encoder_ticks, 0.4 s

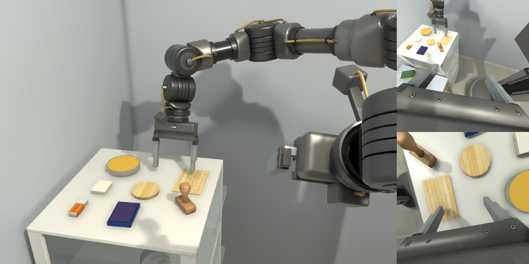R joints 73 61 -80 77 -71 9 -143, 543 -466 30, 13 31 -94, 93 -37 0, 93. L joints 90 37 -71 131 -53 10 -93, 389 19 284, -7 -77 -63, -97 21 -14, 110. Torso joints 786. Camera 611 410 550, -14 -89 -43, -99 16 -1
2876,2739,1138,2922,1236,2146,421,93,3069,2473,1240,3543,1448,2162,992,110,786

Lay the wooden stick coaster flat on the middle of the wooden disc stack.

2852,2772,1144,3083,1262,2097,539,93,3070,2472,1240,3543,1447,2162,992,110,786
